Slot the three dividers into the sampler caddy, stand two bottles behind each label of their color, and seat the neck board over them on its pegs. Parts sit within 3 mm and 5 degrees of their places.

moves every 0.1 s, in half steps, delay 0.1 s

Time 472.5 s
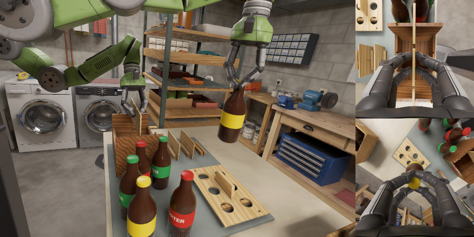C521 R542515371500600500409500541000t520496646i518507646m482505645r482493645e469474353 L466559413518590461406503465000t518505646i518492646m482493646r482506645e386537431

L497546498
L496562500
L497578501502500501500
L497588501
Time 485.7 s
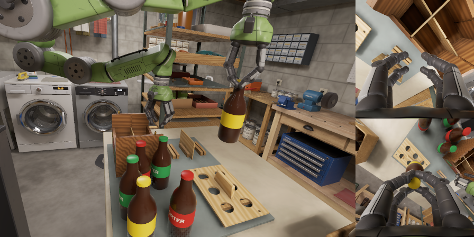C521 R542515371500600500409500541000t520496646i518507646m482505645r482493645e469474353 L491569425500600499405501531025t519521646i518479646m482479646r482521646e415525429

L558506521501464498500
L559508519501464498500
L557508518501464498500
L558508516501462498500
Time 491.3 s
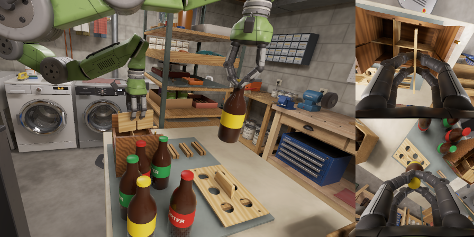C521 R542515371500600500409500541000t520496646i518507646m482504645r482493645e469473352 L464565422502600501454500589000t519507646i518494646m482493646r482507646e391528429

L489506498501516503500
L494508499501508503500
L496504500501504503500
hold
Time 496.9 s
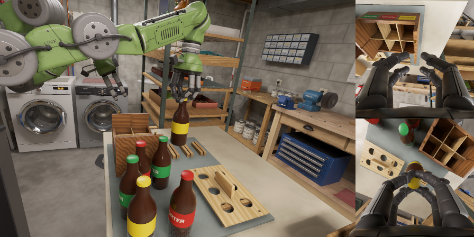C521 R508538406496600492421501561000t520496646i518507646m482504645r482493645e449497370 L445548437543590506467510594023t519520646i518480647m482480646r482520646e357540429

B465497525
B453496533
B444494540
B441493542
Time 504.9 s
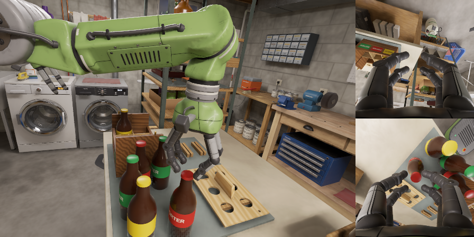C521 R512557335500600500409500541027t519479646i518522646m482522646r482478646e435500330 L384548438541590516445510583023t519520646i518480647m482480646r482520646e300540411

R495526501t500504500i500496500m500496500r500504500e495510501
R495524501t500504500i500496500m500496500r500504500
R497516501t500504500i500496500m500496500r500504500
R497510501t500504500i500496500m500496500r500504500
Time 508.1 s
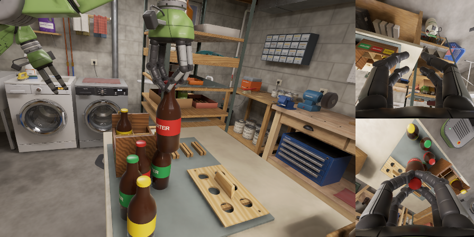C521 R495517360507600501409506541000t519495646i518506646m482506646r482495645e423485341 L384548438541590516445510583023t519520646i518480647m482480646r482520646e300539411

R435476592503500499500
R434498591
R433516588
R433530583502500504500
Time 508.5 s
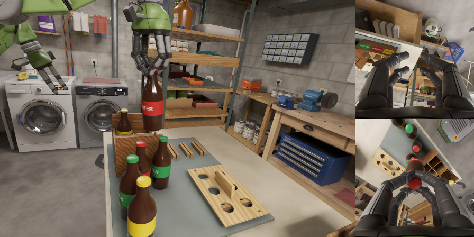C521 R482515380509600503409507541000t519495646i518506646m482506646r482495645e414485349 L384548438541590516445510583023t519520646i518480647m482480646r482520646e300539411

R433538581500500507500
R435544577498500508500
R438546575498500508500
R444550569498500508500
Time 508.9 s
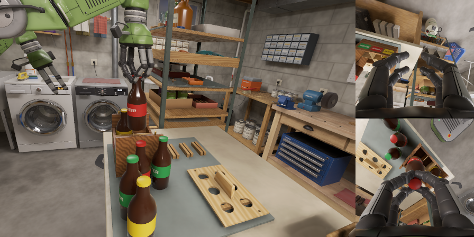C521 R469524397504600502409503541000t519495646i518506646m482506646r482495645e407492356 L384548438541590516445510583023t519520646i518480647m482480646r482520646e300539411

R451550562499500506500
R462548543500500504500e489532522
R475542527498498503500e490524513
R486530512e496518507
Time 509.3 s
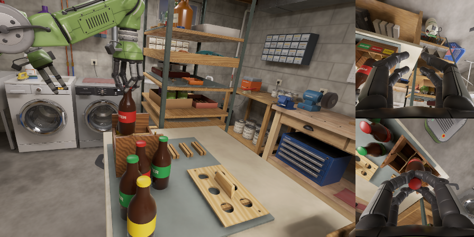C521 R460536409500600500409500541000t519495646i518506646m482506646r482495645e404499363 L384548439541590516445510583023t519520646i518480647m482480646r482520646e300539411

R495518501e497512501
R497506498e499504497
Re499498497
hold
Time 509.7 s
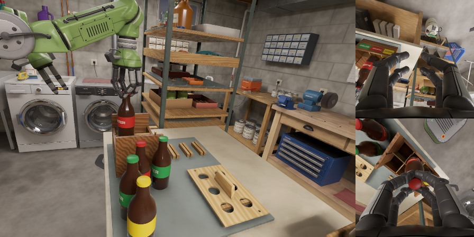C521 R459540411500600500408500540000t519495646i518506646m482506646r482495645e403502364 L384548438541590516445510583023t519520646i518480647m482480646r482520646e300540411

hold
hold
hold
R499494497
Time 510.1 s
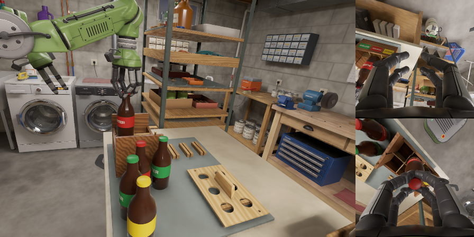C521 R459540411500600500408500540000t519495646i518506646m482506646r482495645e403502364 L384548439541590516445510583023t519520646i518480647m482480646r482520646e300540411

R500494496
hold
hold
hold
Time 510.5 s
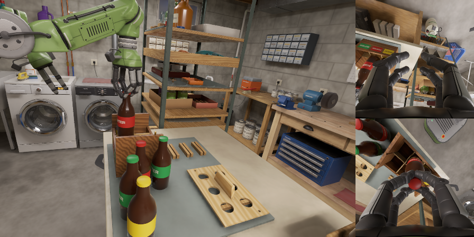C521 R459540410500600500408500540000t519495646i518506646m482506646r482495645e403502364 L384548439541590516445510583023t519520646i518480647m482480646r482520646e300540411

R495498497
R494502499
R496506500
R497510498
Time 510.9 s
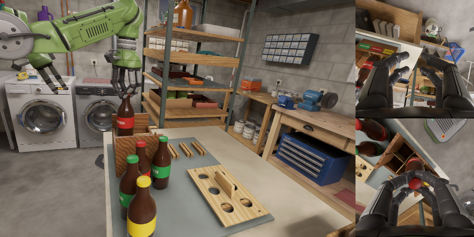C521 R459541411500600500408500540000t519495646i518506646m482506646r482495645e403502363 L384548439541590516445510583023t519520646i518480647m482480646r482520646e300540411

R497514498e499508497
R497518498e498510496
R497530498e498520496
R497544498
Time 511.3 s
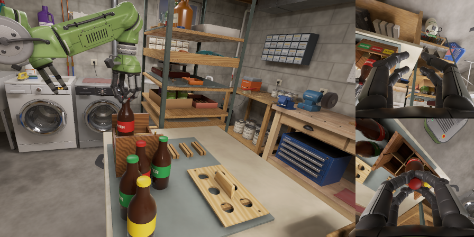C521 R458545411500600500408500540000t519495646i518506646m482506646r482495645e402505363 L384548439541590516445510583023t519520646i518480647m482480646r482520646e300540411

R498554496
R499554497
R498544499
R498526499
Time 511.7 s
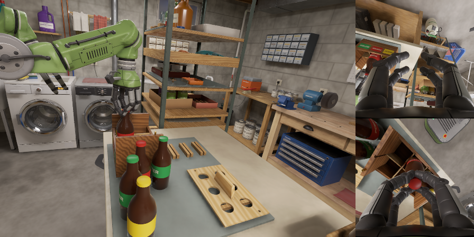C521 R458557411499600499408500540000t519495646i518506646m482506646r482495645e402513363 L384548439541590516446510583023t519520646i518480647m482480646r482520646e300540411

R497516498
R495512497
R498506496
R499502497
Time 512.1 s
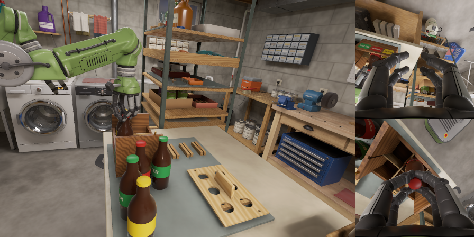C521 R458562411500600500408500540000t519495646i518506646m482505646r482495645e401517362 L384548439541590516445510583023t519520646i518480647m482480646r482520646e300540411

hold
hold
R498502499t499515492i500478488r500520489
Rt499507496i500487493m500488493r500511494
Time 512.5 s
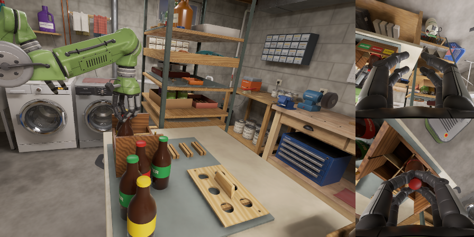C521 R458562410500600500408500540000t519495646i518506646m482505646r482495645e401517362 L384548438541590516445510583023t519520646i518480647m482480646r482520646e300540411

R497500498t499492500i500505499m500505499r500494500
R497496498t499484501i500517501m500518501r500482501
R498482499t500483501i500519501m500518501r500481501
R500462500t500487500i500518501m500517501
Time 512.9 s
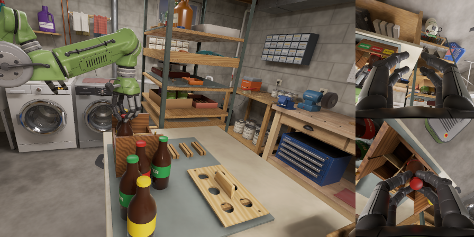C521 R458561411500600500408500540020t518481647i518518646m482518646r482482646e401516362 L384548438541590516445510583023t519520646i518480647m482480646r482520646e301540411

R502440497t500494500i500509500m500508500
R505426491i500502500m500503500
R519438484
R535462472m500499500
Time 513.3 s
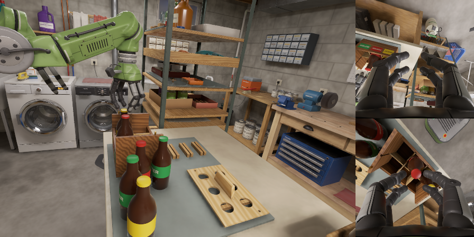C521 R460549410500600500408500540034t518476646i518526646m482525646r482475646e402510363 L384548439541590516445510583023t519520646i518480647m482480646r482520646e300540411

R556484454500502500500
R571498437
R578508425
R578512421
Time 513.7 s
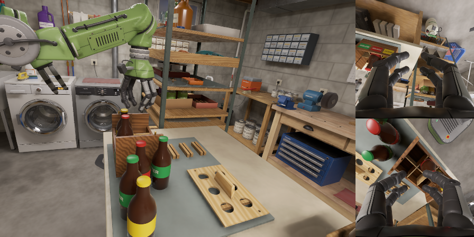C521 R473546399499600500409500541034t518475647i518525646m482525646r482475646e409505360 L384548439541590516446510583023t519520646i518480647m482480646r482520646e301540411

R577518418501500498500e544492466
R574520421e543494468
R562522432
R550522444
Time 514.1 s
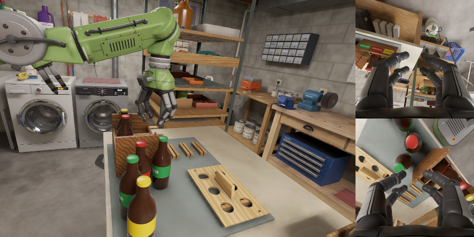C521 R489551383499600500409499541033t518475647i518525646m482525646r482475646e419503353 L384548438541590516445510583023t519520646i518480647m482480646r482520646e300540411

R531518465
R513516482
R501510494
hold
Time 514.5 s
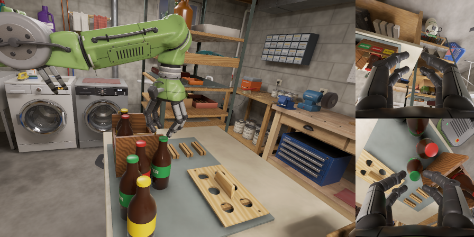C521 R496555376499600500409499541033t518475647i518525646m482525646r482475646e424504350 L384548438541590516445510583023t519520646i518480647m482480646r482520646e300540411

R497498501
hold
R497500501t500503500i500498500m500498500r500502500 Le495492497
R497508501t500505500i500496500m500496500r500504500
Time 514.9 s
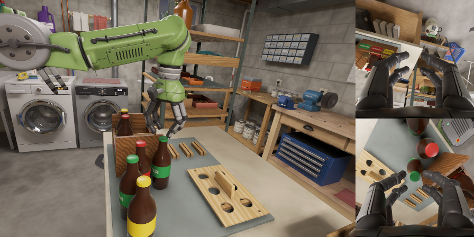C521 R495555376500600500409500541033t518476647i518525646m482525646r482475646e424504350 L384548438541590516446510583023t519520646i518480647m482480646r482520646e300540411

R497516501t500505500i500496500
R497524501t500505500i500496500m500496500r500504500
R497526501t500505500i500496500m500496500r500504500
R497526501t500505500i500496500m500496500r500504500
